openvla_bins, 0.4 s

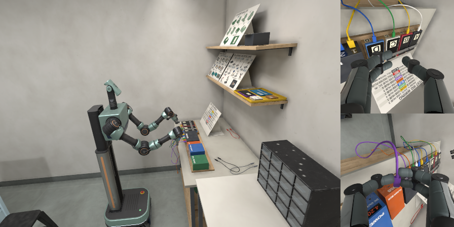R 66 252 1676, 1 44 90, 1 -90 44, 5, tips 0 -13 129, 12 9 130, -12 11 131. L 83 80 1987, 43 43 80, -19 -82 54, 18, tips 0 18 145, 12 -17 146, -12 -17 147. Base. Camera 1800, -8 -93 -35

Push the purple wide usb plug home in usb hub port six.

128 128 128 128 128 128 0 128 128 128 128 128 128 128 128 128 128 128 128 128 128 128 36 128 128 128 128 128 128 128 128 128 128 128 128
